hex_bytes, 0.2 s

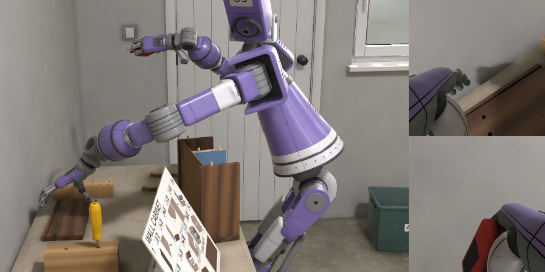R -257 339 2257, -55 34 76, -83 -16 -53, 33, tips -4 21 121, 21 65 124, 3 74 126, -16 67 122. L -441 736 1655, -3 100 0, 100 3 9, 96, tips 15 33 110, 21 -125 111, 4 -126 112, -12 -124 110. Base. Camera 791, 0 29 96, 100 1 0

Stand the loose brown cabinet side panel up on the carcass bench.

800800800800800800D068008008008008008008008008008008008008047FA8C28008008000007FB7E480B7FF82C82380083782680181E815800800800
